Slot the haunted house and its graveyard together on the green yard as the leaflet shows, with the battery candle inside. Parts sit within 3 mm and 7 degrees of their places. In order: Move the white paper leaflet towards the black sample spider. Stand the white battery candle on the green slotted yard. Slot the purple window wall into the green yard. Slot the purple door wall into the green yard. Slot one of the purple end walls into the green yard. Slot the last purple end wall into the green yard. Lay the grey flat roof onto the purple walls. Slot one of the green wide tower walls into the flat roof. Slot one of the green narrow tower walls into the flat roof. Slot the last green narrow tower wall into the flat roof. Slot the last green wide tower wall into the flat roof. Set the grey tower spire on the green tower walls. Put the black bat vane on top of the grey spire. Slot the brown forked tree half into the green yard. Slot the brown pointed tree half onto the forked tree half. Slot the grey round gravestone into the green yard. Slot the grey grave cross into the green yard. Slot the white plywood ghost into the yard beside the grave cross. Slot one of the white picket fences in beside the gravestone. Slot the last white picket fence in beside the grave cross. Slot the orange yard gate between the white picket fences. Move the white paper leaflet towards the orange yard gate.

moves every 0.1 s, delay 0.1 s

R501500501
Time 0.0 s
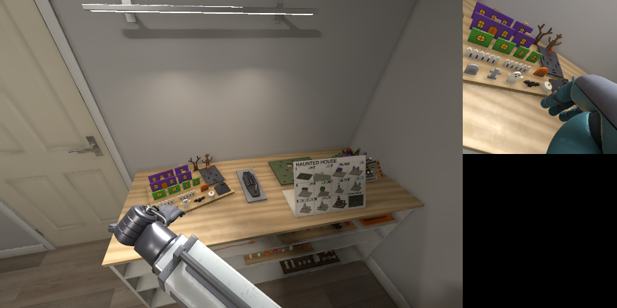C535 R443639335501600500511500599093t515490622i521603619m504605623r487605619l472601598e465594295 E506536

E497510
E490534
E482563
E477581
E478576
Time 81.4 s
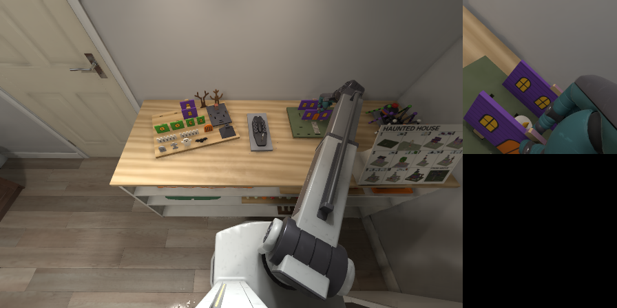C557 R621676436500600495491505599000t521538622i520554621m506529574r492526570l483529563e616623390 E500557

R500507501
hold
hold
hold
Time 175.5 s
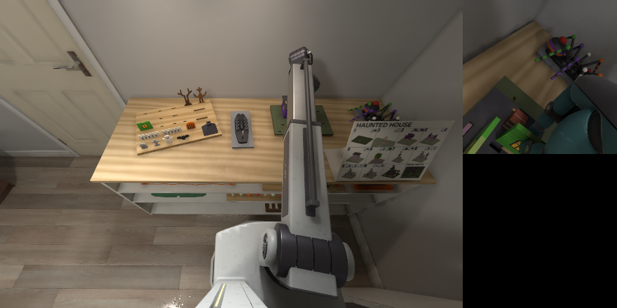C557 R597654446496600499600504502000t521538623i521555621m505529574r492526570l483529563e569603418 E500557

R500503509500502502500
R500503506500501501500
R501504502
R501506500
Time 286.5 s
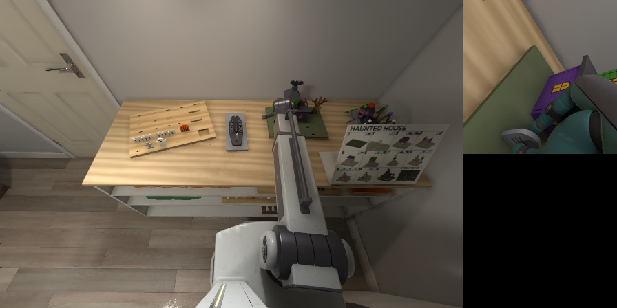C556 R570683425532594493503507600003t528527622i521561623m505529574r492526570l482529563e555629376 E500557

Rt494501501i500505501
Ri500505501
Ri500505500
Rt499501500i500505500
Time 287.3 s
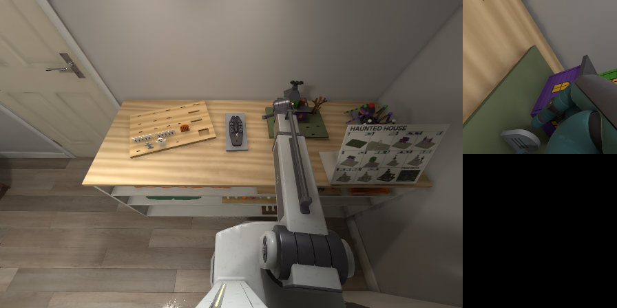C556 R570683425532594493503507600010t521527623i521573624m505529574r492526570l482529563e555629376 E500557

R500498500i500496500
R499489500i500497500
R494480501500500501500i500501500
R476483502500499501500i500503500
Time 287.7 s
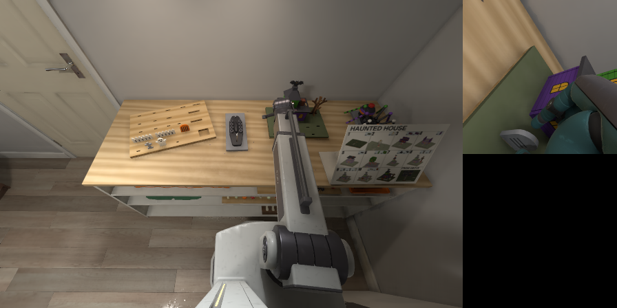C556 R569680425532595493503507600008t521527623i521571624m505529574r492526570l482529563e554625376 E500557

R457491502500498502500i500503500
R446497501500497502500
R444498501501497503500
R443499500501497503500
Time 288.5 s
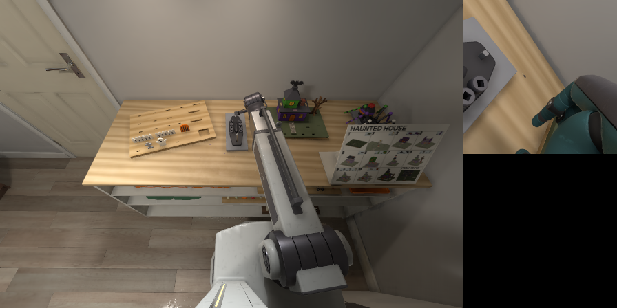C556 R528676424527596496495505600010t521527623i521574624m505529574r492526570l482529563e522622374 E500557

R444499495500497503500
R445499494501497503500
R444498493501497503500
R445498492500497503500
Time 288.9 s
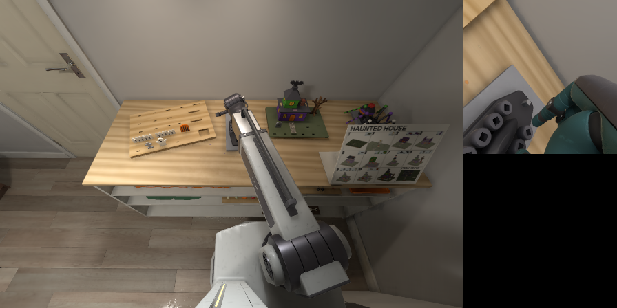C556 R504675422524597498491504599010t521527623i521574624m505529574r492526570l482529563e505622372 E500557

R445498492500496503500
R446498490500496503500
R446498489500497503500
R445498488500497503500
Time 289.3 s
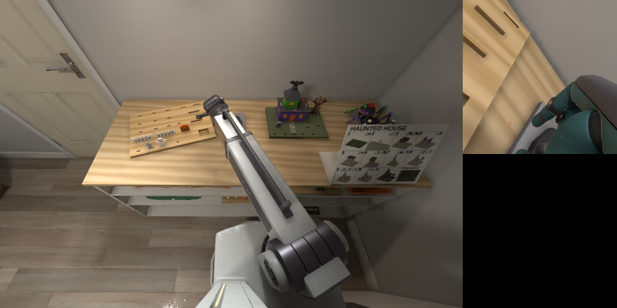C556 R481674418521598500486504599010t521527623i521574624m505529574r492526570l482529563e488621369 E500557

R445498488500497503500
R446498486500497503500
R446498485500497503500
R447498484500496504500
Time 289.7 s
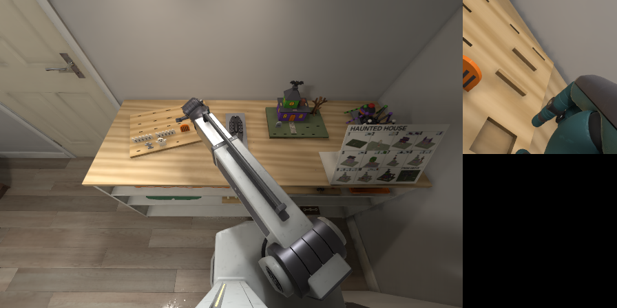C556 R458674412518598501482503598010t521527623i521574624m505529574r492526570l482529563e470621365 E500557

R447498484500496504500
R447498483500497503500
R448498482500497503500
R448498481500497503500
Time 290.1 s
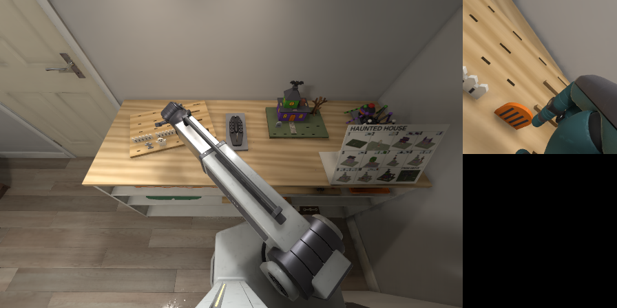C557 R432680401515599502477502597010t521527623i521574624m505529574r492526570l482529563e450627356 E500557

R449498480500497503500
R449498479499497503500
R450498479499497503500
R453498479500497503500
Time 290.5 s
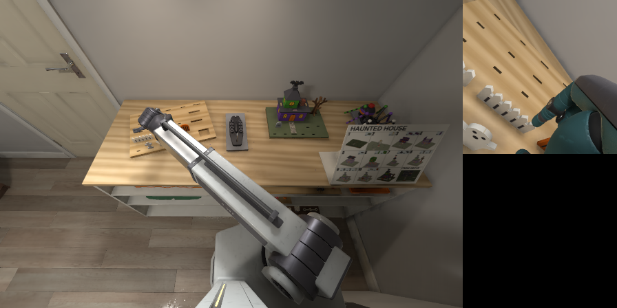C557 R410679392511599502473501596010t521527623i521574624m505529574r492526570l482529563e433626349 E500557

R458500481500497502500
R470504486500498502500
R483509492
R494510497
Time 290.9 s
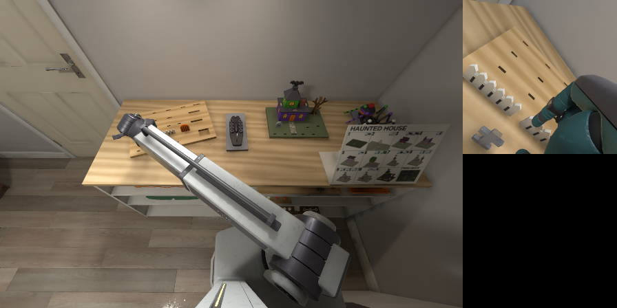C557 R395680385509600503470500595010t521527623i521574624m505529574r492526570l482529563e423628344 E500557

R499508500
R501504501
R501502501
hold
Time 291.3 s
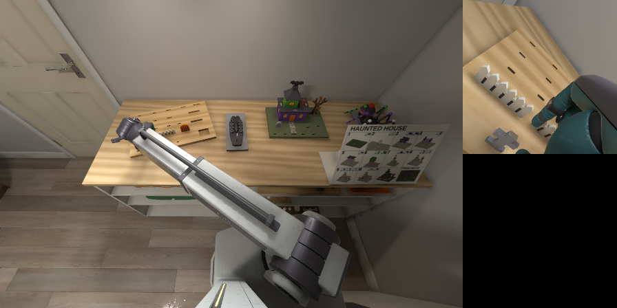C557 R394683385508600503470500595010t521527623i521574624m505529574r492526570l482529563e422630344 E500557

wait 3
R501499501
R502499501
hold
hold
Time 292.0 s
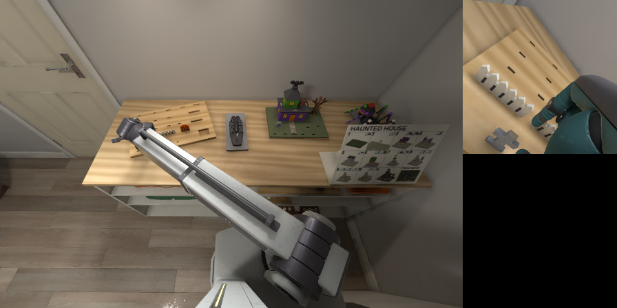C557 R394683385508600503470500595010t521527623i521574624m505529574r492526570l482529563e423630344 E500557

hold
R500509501499499500500
R499517500
R500521500
R500517501
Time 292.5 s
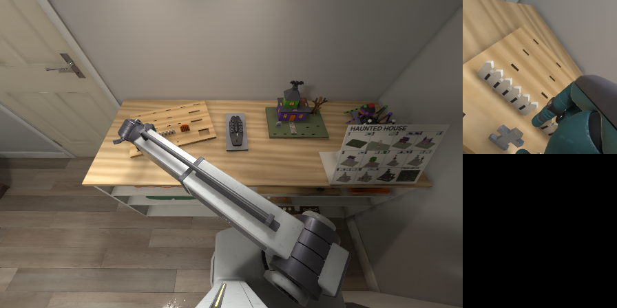C557 R394688384508600502469501595010t521527623i521574624m505529574r492526570l482529563e422635345 E500557

R501510501
hold
hold
hold
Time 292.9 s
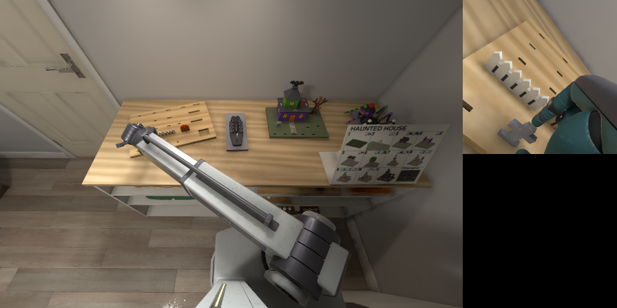C557 R394691384508600502469501595010t521527623i521574624m505529574r492526570l482529563e422637345 E500557

Rt499512500i500490499
Ri501489499
Ri501489499
Ri500490498
Ri499489498
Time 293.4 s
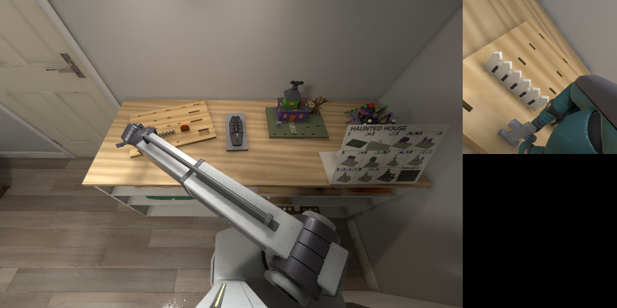C557 R394691384508600502469501595000t520538623i522562623m505529574r492526570l482529563e422637345 E500557

hold
Rt501501499i500492497
Rt501504499
Rt501506498i500493498
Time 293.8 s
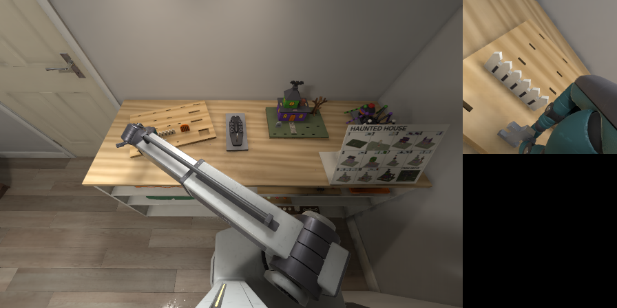C557 R394691384508600502469501595000t521536623i521554621m505529574r492526570l482529563e422637345 E500557

Rt501509497i499492497
Rt501511496i499493498
Rt502513495i498490496
hold
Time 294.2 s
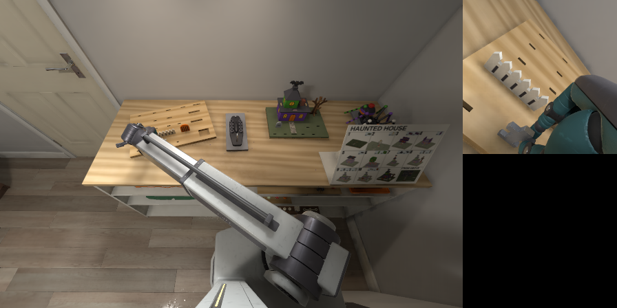C557 R394691384508600502469501595000t521538623i521554621m505529574r492526570l482529563e422637345 E500557

R501496501
R501490501
R501480501
R502472501
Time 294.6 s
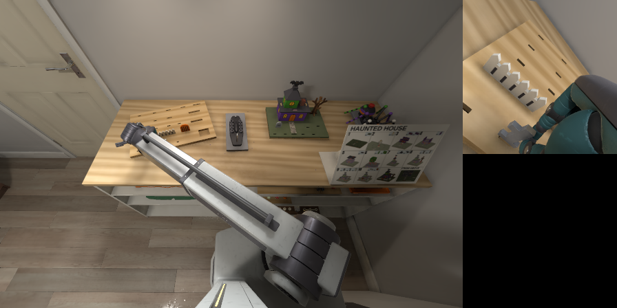C557 R394689384508600502469501595000t521538623i519554621m505529574r492526570l482529563e423633345 E500557

R505463502
R511458503
R522459506
R534465510500501500500
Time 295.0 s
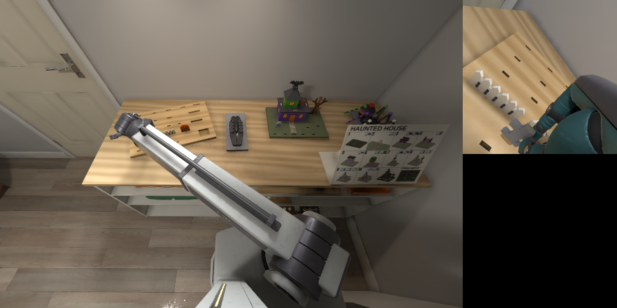C557 R396673385508600502469500595000t521538623i519554621m505529574r492526570l482529563e427620345 E500557

R546478513500502500500
R552490514500502500500
R555498515
R556501516500502500500
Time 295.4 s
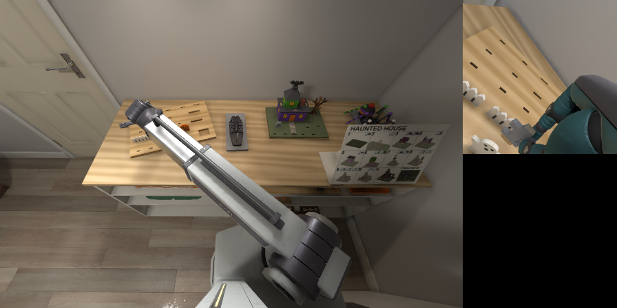C557 R412665390508600502471500596000t521538623i519554621m505529574r492526570l482529563e440615347 E500557

R557502516
R557502515500502499500
R558503514500502499500
R557503514500502499500
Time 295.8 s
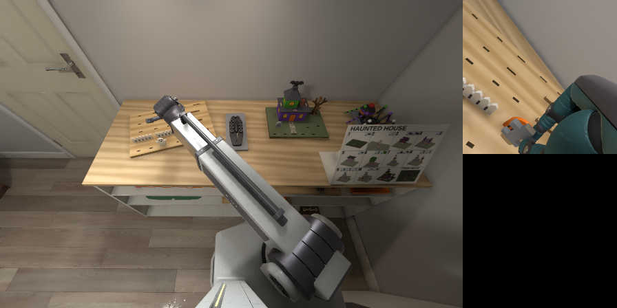C557 R438666396508600502473500596000t521538623i519554621m505529574r492526570l482529563e465616352 E500557

R557503514500502499500
R557502513
R557502513500502500500
R558502513
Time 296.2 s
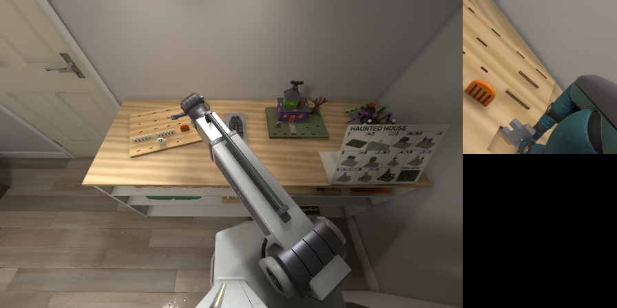C556 R465660405508600502476500597000t521538623i519554621m505529574r492526570l482529563e488610358 E500557

R557503512500502499500
R557503511500502499500
R558503511500502499500
R559502511500502500500
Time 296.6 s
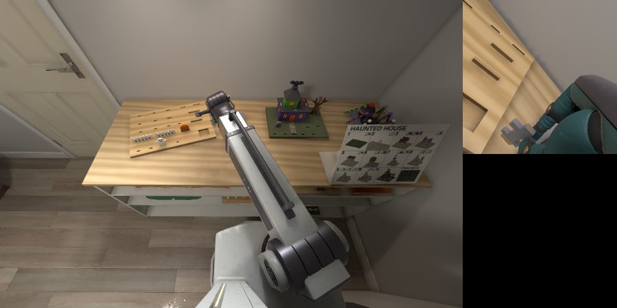C556 R488661410508600501478501598000t521538623i519554621m505529574r492526570l482529563e507611361 E500557

R558502511500502500500
R558503510500502499500
R558503510500502499500
R558502509500502499500
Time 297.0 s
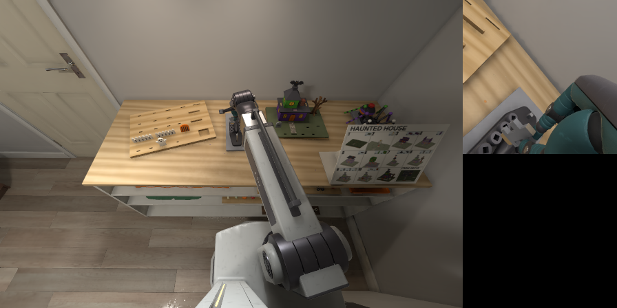C556 R512662414508600501481501598000t521538623i519554621m505529574r492526570l482529563e525612364 E500557

R559502509500502499500
R558503509500502499500
R558503509500502500500
R558502508500502500500
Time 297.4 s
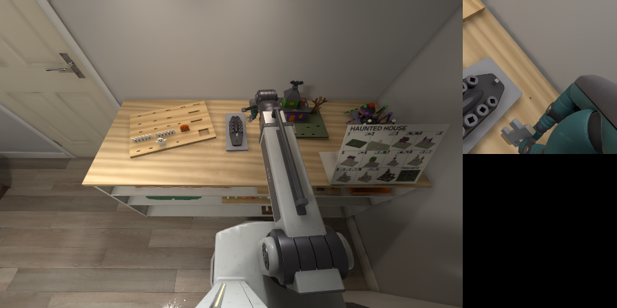C556 R536663418508600501483501599000t522538623i519554621m505529574r492526570l482529563e544613366 E500557

R559502507500502499500
R558502507500502499500
R558503507
R558503506500502499500
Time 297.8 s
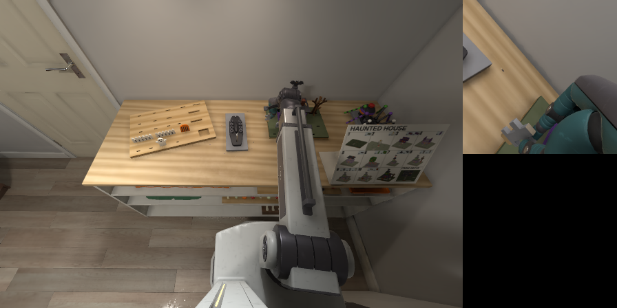C556 R560664421508600500485501599000t522538623i519554621m505529574r492526570l482529563e563613369 E500557

R558502506500502499500
R558502505500502499500
R558503505500502499500
R558503505500502500500
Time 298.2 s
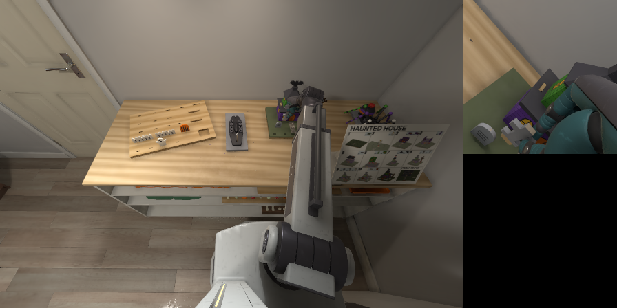C556 R584665423508600500488501599000t522538623i519554621m505529574r492526570l482529563e582614372 E500557

R558503505500502500500
R557504504500502499500
R551510503500502499500
R542517503
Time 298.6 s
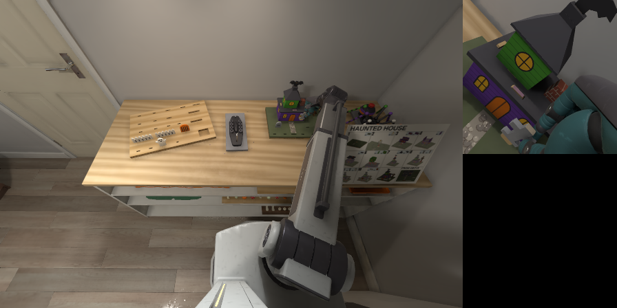C556 R607667425508600500490501600000t522538623i519554621m505529574r492526570l482529563e602616375 E500557

R526520503
R512519502
R503516500
R500511500
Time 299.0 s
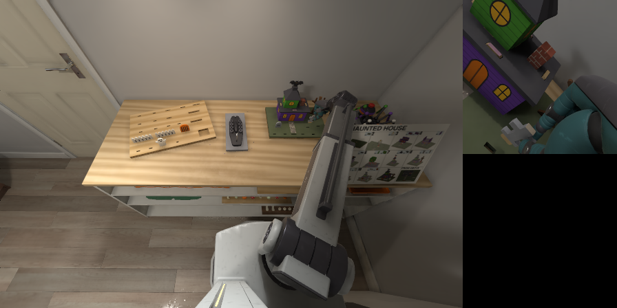C556 R617675425508600500491501600000t522538623i519554621m505529574r492526570l482529563e608623376 E500557

hold
hold
hold
hold
hold
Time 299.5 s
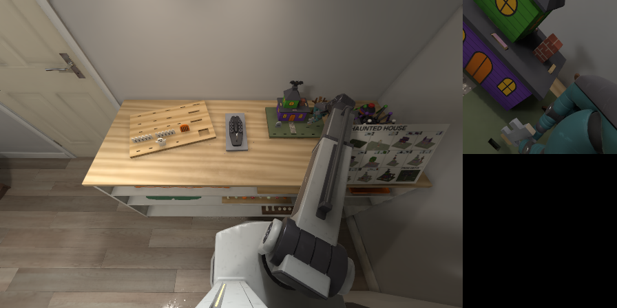C556 R617677425509600500491501600000t522538623i519554621m505529574r492526570l482529563e608624376 E500557

R499501501
hold
hold
R500500500
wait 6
R500501501498499500500
R499502500497498501500
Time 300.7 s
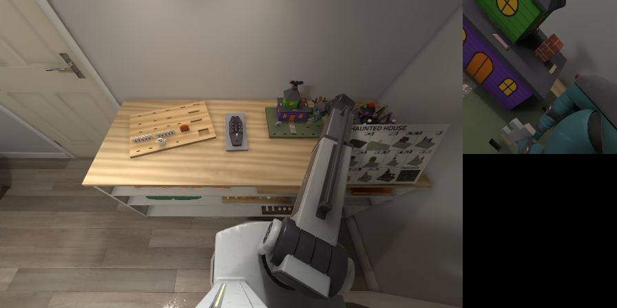C556 R617677425509600500491501600000t522538623i519554621m505529574r492526570l482529563e608624376 E500557

R499502500496497501500
R500503500495497501500
R500503501495497501500
R499503501496497501500
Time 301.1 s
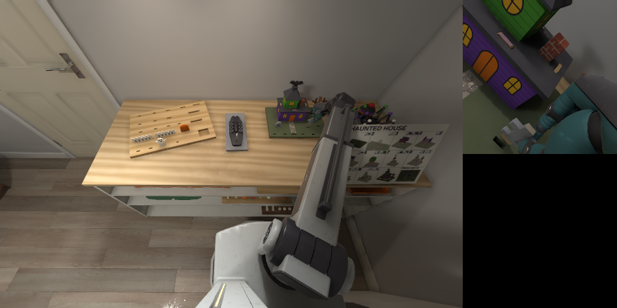C556 R616678425507600494487507599000t522538623i519554621m505529574r492526570l482529563e609623379 E500557

R499502501496496500500
R499502500496497500500
R500503500497498500500
R500503501
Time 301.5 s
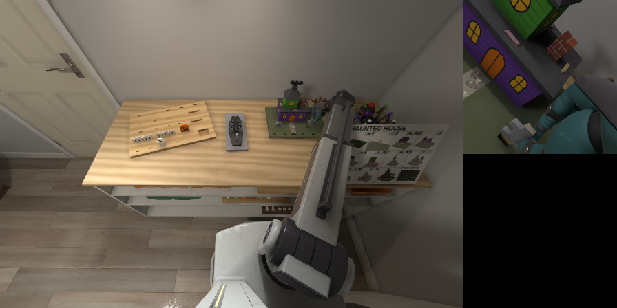C556 R616679425507599489483512598000t522538623i519554621m505529574r492526570l482529563e610623382 E500557

R500505501
R500507500
R500509500
R500508501
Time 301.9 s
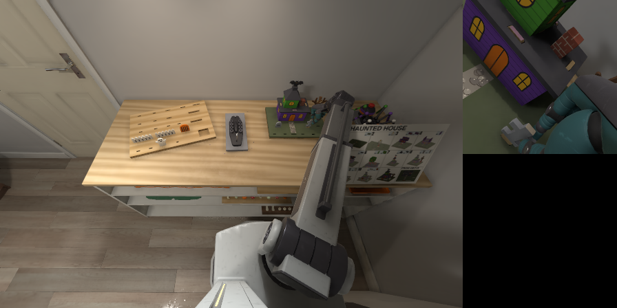C556 R616682425507599488482513598000t522538623i519554621m505529574r492526570l482529563e610626382 E500557

R500505501
hold
hold
Rt503488500i499505501
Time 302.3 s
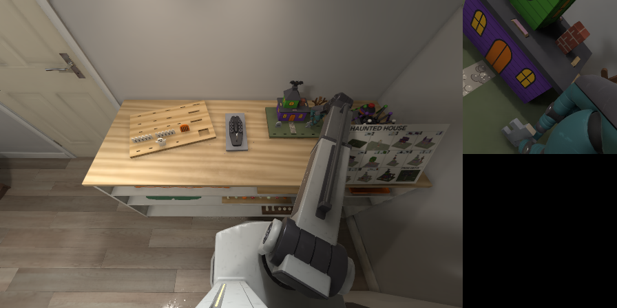C556 R616683425507599488482513598000t522538623i519554621m505529574r492526570l482529563e610627382 E500557

Rt505488499
Rt507488499i498505501
Rt500495500i500507501
Rt496501500i502508501
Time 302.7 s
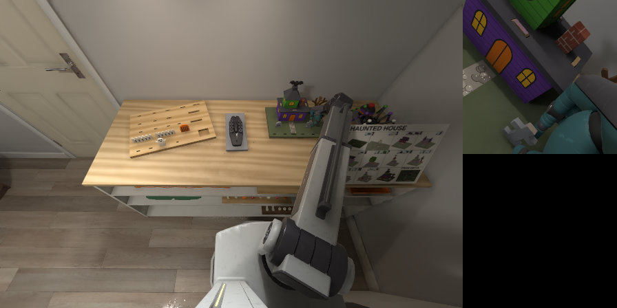C556 R616683425507599488482513598003t527526622i518559621m505529574r492526570l482529563e610627382 E500557

Rt495504500i502506501
Rt497504500i502501501
Ri502496500
Ri501500500
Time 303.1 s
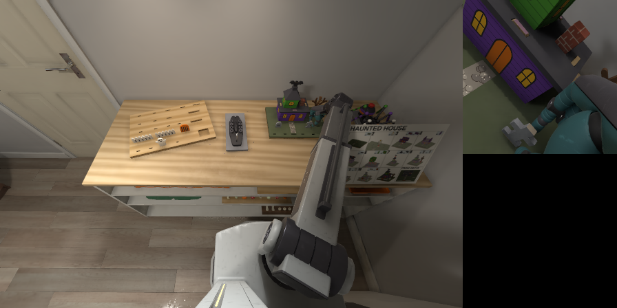C556 R616683425507599488482513598003t522529622i520565623m505529574r492526570l482529563e610627382 E500557

Rt499501500
hold
hold
R500488500
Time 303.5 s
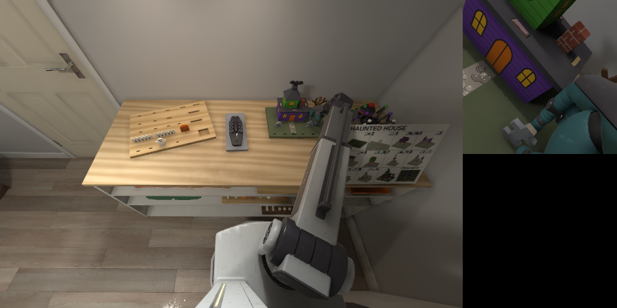C556 R616683425507599488482513598002t521530622i521565623m505529574r492526570l482529563e610627382 E500557

R498475500
R491464501
R480462502
R464471503501499499500
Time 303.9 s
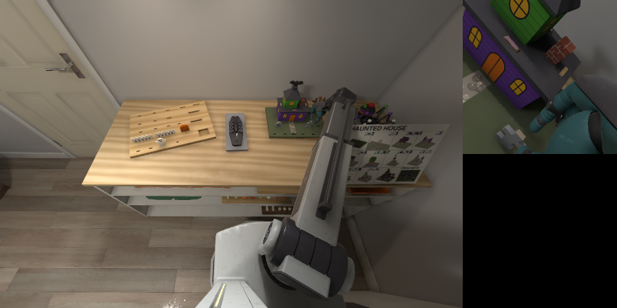C556 R613672425508599488482513598002t521530622i521565623m505529574r492526570l482529563e607616382 E500557

R451484503501499498500
R444494503501499498500
R442499503501499498500
R441501502502499498500
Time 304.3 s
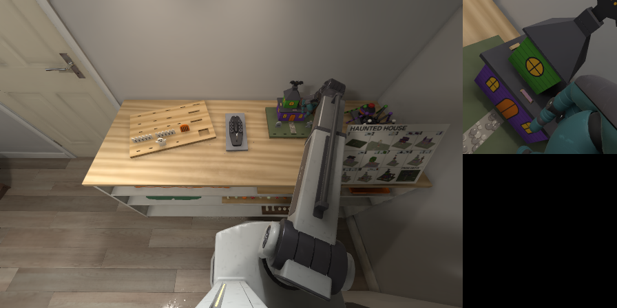C556 R593666426510599490481512598002t521530622i521565623m505529574r492526570l482529563e587612381 E500557

R441502501502499499500
R442501500502499499500
R443501500501499499500
R442501499501498498500
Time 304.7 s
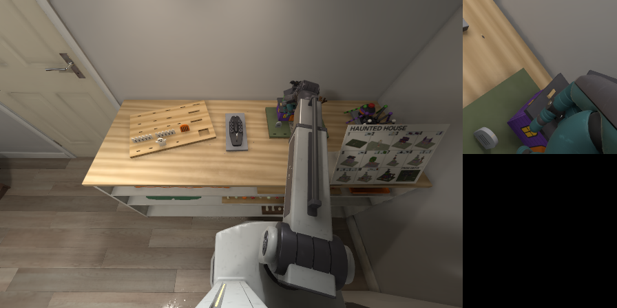C556 R569666426514599493480510598002t521530622i521565623m505529574r492526570l482529563e565613379 E500557

R442501498501498498500
R441501497502499499500
R441501497502499499500
R442501496501499499500
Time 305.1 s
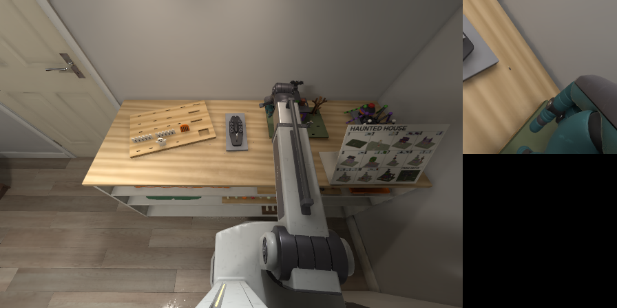C556 R545667425517598495479508597002t521530622i521565623m505529574r492526570l482529563e544614376 E500557

R442501495501499499500
R443501493501499499500
R443501493502498498500
R443501492
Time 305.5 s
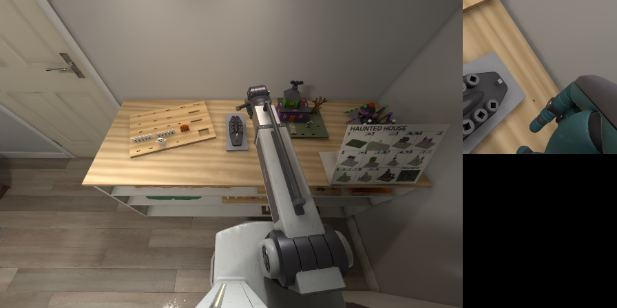C556 R521667422520598497478507597002t521530622i521565623m505529574r492526570l482529563e523614373 E500557

R443501492501499499500
R443501491501499499500
R443501490501498498500
R444501488501498498500
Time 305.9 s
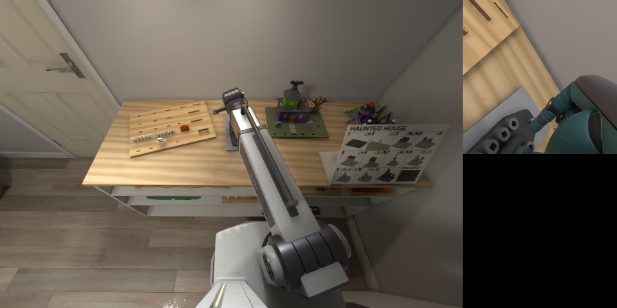C556 R497667418523597500476506597002t521530622i521565623m505529574r492526570l482529563e503615369 E500557

R443501488502499499500
R444501488502499499500
R444501487501498499500
R444501486501498499500
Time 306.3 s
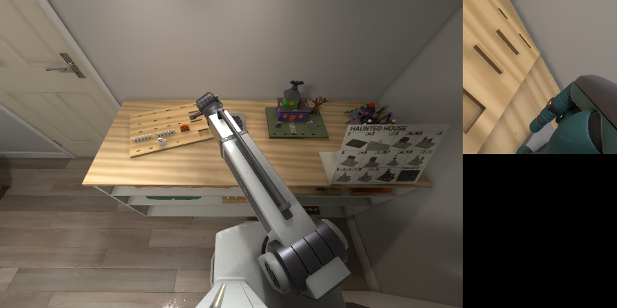C556 R473668413526597503475504597002t521530622i521565623m505529574r492526570l482529563e482616364 E500557

R445500485501499499500
R445500484501499499500
R445500484502499498500
R446501483502498498500
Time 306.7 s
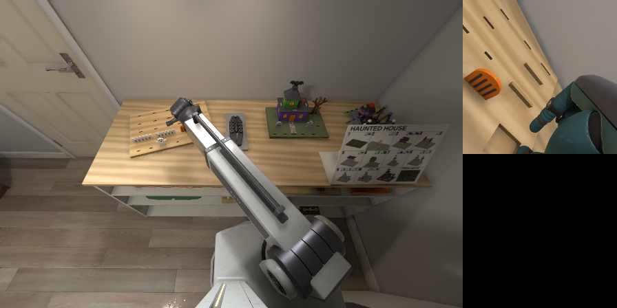C557 R447675403528596505473503596002t521530622i521565623m505529574r492526570l482529563e458624355 E500557

R445501482
R446501481501499499500
R446500481501499499500
R450500482501499499500
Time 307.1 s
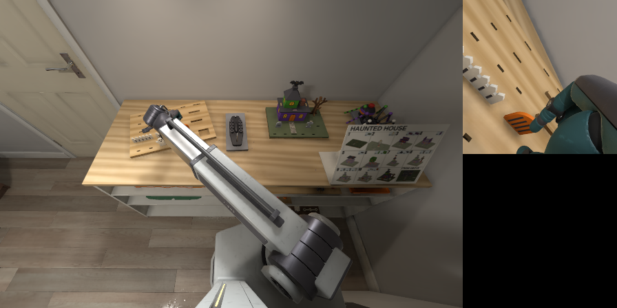C557 R424675395531595508471501596002t521530622i521565623m505529574r492526570l482529563e437625349 E500557

R455501483501498499500
R468506488
R481510493
R493511498500500500500
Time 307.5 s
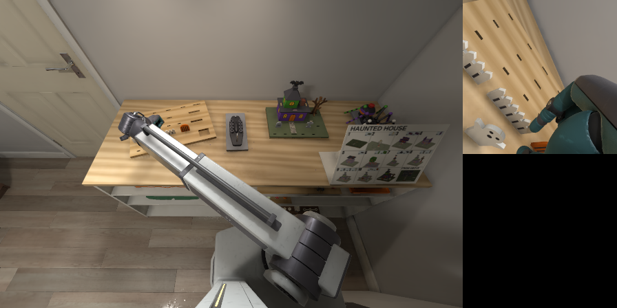C557 R408677389532594510470500595002t521530622i521565623m505529574r492526570l482529563e424627345 E500557

R499509500
R501505501
hold
hold
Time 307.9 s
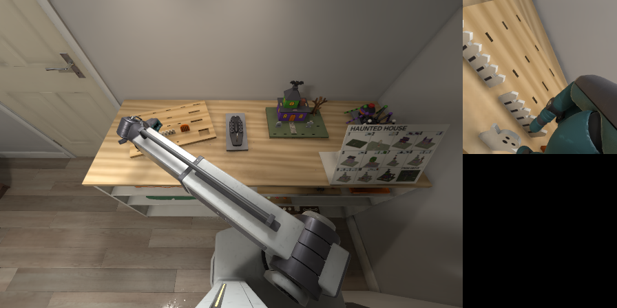C557 R407680388532594510470500595002t521530622i521565623m505529574r492526570l482529563e423629344 E500557

hold
hold
hold
R502499501
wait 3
R500509501
